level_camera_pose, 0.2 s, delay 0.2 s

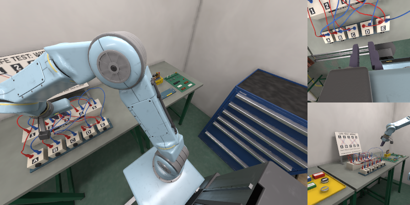R -424 377 257, -24 91 32, 81 1 59, 21. Base. Camera 1498, 0 74 67, 100 0 0
R394594314476591532581501559021 B500500500

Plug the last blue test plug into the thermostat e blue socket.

R392594313476592532581501559021
